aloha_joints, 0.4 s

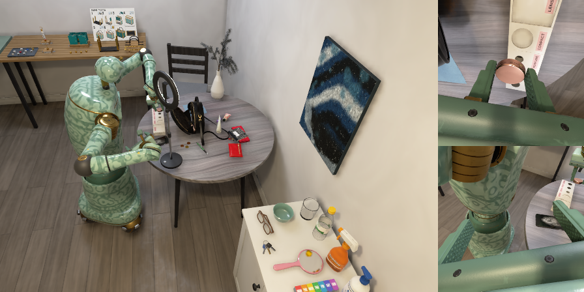R joints 87 113 -67 118 -58 127 -157, 253 -351 295, -30 88 -37, 86 42 30, 110. L joints 128 25 -107 127 -120 105 -38, 424 117 143, 19 22 -96, -96 25 -13, 40. Torso joints 191. Base. Camera 279 -1529 1306, 25 69 -68, 95 -29 5
[2.236, 0.441, -1.864, 2.221, -2.087, 1.835, -0.668, 0.36, 1.517, 1.981, -1.173, 2.068, -1.009, 2.219, -2.747, 1.00, 0.191, 0.000, 0.000, 0.000]

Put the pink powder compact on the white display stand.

[2.091, 0.330, -2.021, 2.155, -2.220, 1.778, -0.610, 0.33, 1.517, 1.982, -1.174, 2.069, -1.009, 2.220, -2.748, 1.00, 0.191, 0.000, 0.000, 0.000]
